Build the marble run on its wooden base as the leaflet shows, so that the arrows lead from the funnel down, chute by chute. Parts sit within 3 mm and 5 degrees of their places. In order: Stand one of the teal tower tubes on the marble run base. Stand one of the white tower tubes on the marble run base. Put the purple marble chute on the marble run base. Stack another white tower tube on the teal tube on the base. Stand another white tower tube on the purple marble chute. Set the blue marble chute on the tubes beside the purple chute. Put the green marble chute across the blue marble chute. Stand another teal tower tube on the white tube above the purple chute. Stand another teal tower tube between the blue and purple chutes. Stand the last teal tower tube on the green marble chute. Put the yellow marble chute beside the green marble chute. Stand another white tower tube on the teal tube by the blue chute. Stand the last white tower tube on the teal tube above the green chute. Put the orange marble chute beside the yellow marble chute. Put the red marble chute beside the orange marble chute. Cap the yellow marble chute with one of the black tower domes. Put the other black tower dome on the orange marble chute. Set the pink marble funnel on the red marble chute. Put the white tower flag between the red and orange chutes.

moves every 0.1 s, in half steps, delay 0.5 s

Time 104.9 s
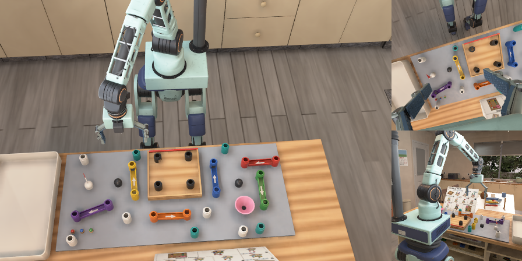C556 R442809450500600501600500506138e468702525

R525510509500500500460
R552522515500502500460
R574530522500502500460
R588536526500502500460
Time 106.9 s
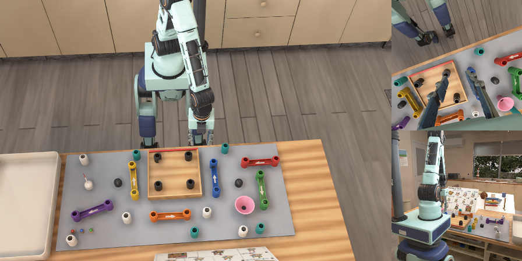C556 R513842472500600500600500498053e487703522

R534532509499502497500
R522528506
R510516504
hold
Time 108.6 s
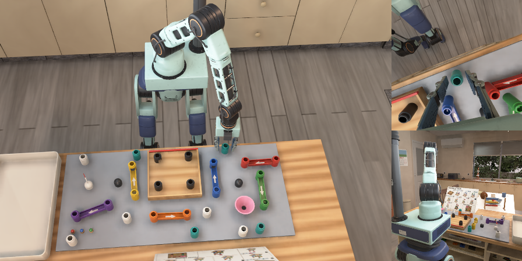C556 R537870482501600500600500495053e513719506

R500500500500500500460
R500500500500500500460
hold
hold
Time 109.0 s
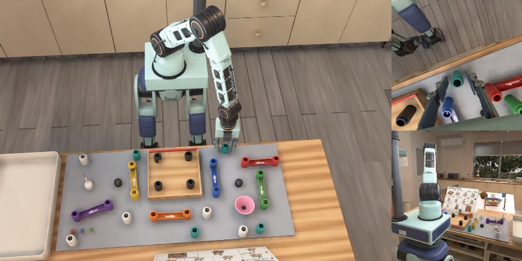C556 R537871482501600500600499495052e513720505

R498488499
R495464497
R480448495
R458442488
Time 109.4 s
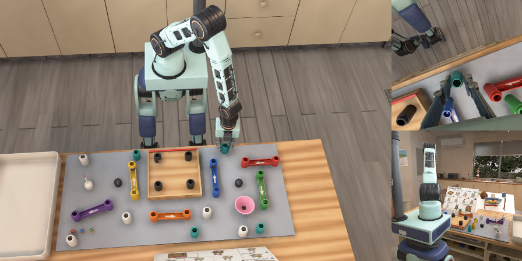C556 R537871482500600500600500496032e514720506

R439444481502490501500
R426450476502470501500
R420458474500452500500
R420466474500440500500
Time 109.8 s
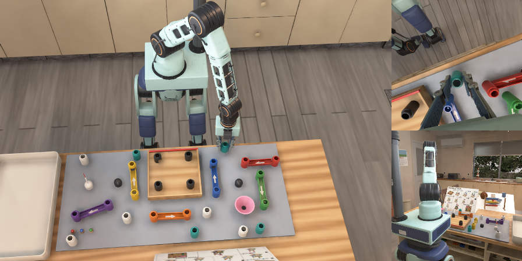C556 R536866481500600499600500496031e512717508

R423474476501434503500
R426480476501434503500
R431490479499442502500
R442498480500454500500
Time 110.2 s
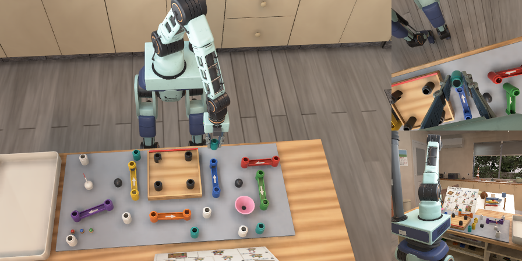C556 R523854477500600500599500511031e498709512

R457508485499468502500
R475518491499482502500
R486518496
R494510499500498500500
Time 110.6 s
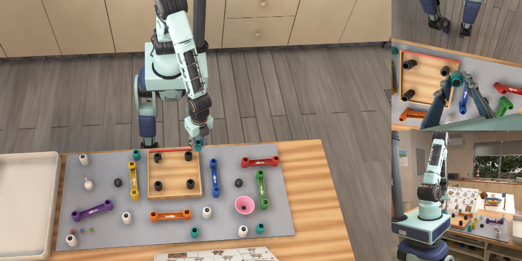C556 R506849471500600500583500555031e484706514

hold
hold
hold
hold
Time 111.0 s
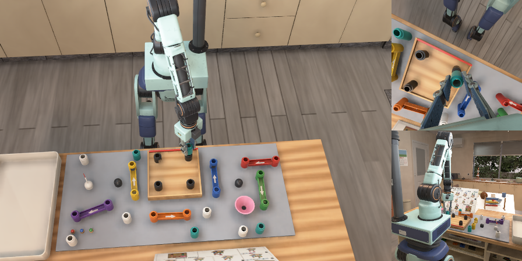C556 R498851469500600500570500571031e478707512

R502510501
R503520502498500499500
R503524502
R501520503
R499514502
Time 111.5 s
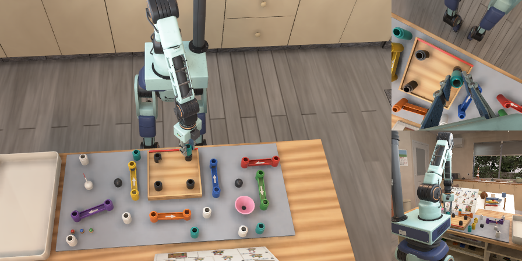C556 R498852469500600500570500572031e478707511

R500510500
hold
hold
R500504500500500500513
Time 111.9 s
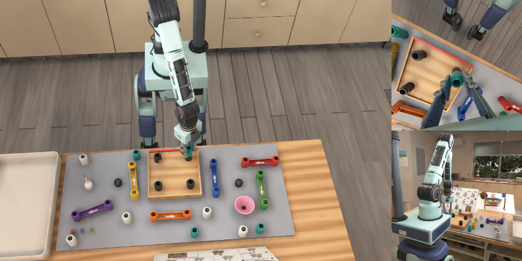C556 R498856469501600499570500572031e478709508

hold
hold
hold
R498498499
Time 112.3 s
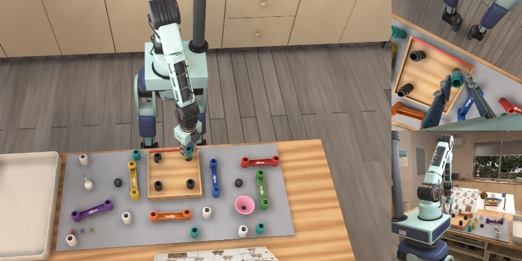C556 R498857469501600499570500572031e479710506

hold
hold
hold
R500472500
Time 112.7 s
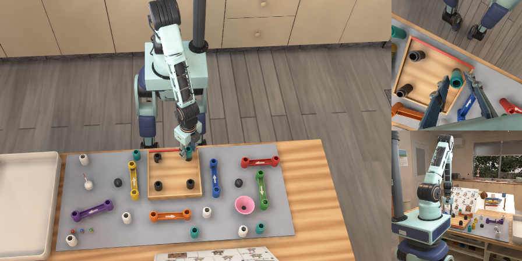C556 R498858469501600499570500572044e479710506

R502444497500498500509
R506432483
R511436462500496500500
R520454433502494501500
R527476411502492501500
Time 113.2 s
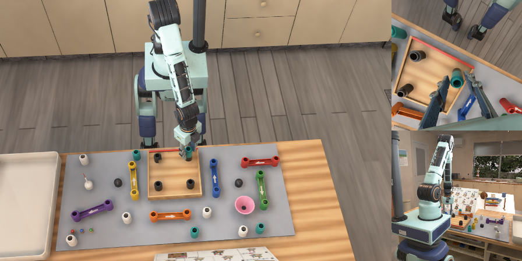C556 R498858469501600499570500571044e479710506

R530496398502492501500
R531504397500492500500
R530512398498490499500
R529516400498490499500
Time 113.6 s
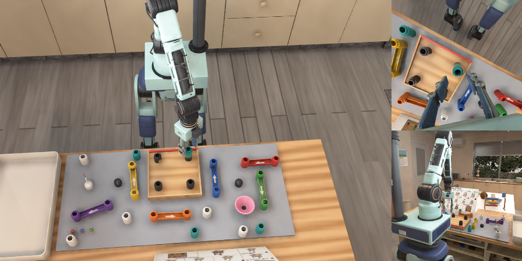C556 R499845465501600499569501573053e477705515

R528522402500490500500
R528528405497490501500
R527536411497492501500
R523542420498492499500
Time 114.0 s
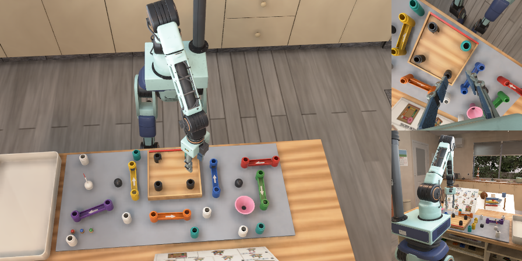C556 R506842444500600500564500577053e478712503

R518544441498494499500
R512542461497496501500
R507536476
R503530488
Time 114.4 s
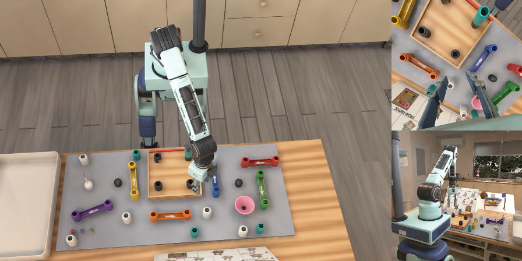C556 R512846423500600501558499582053e481726487

R500518496
hold
R500500500498500499500
hold
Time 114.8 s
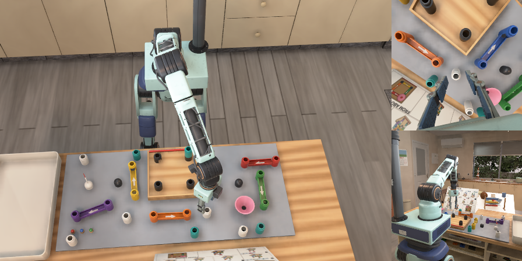C556 R516855410499600502554499584053e485740477

hold
hold
R502524501
R502548501
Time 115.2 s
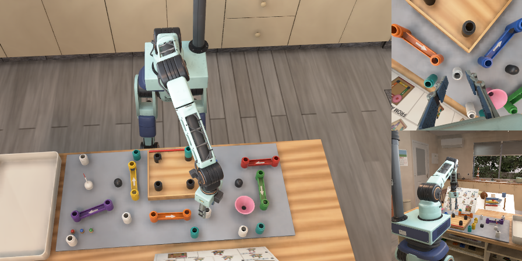C556 R517860408499600501554500584053e486743475

R502556501
R501544498
R500524500
hold
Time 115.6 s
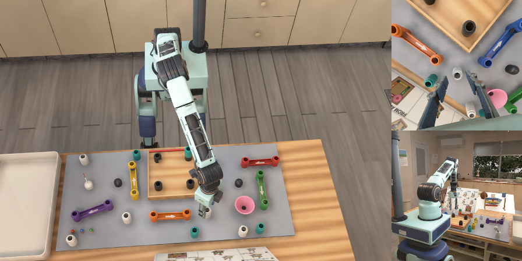C556 R517860408500600500554500584053e485743475

hold
R500500500
hold
R500500500500500500460
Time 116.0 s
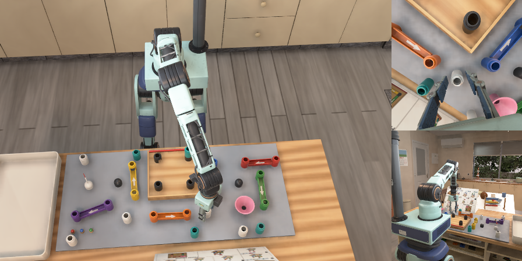C556 R517870408500600500554500584053e487749473

R502500501500500500460
R502500501500500500460
R500500500500500500460
R500500500500500500464
hold
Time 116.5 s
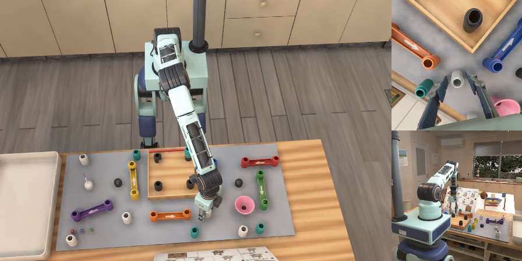C556 R517871408500600500554500584053e487749472

R500500500
hold
R499486502
R498464503
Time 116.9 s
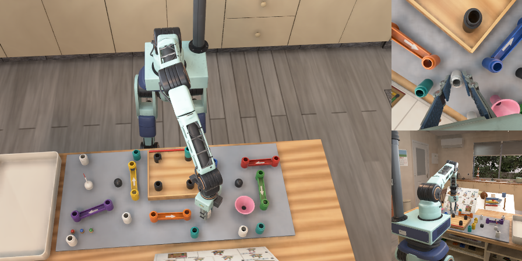C556 R517871408500600500554500584032e487749472

R491444515
R481436535e471438532
R469436554e465428542
R461442567e469424551
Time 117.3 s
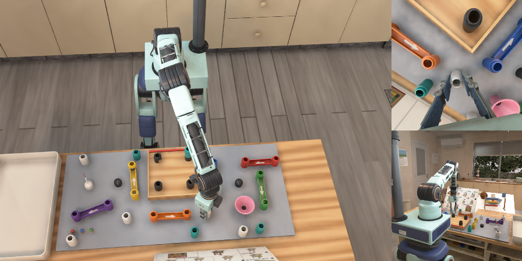C556 R517871408500600500554500584031e487749472

R459452574
R459464574
R462478566
R468492556
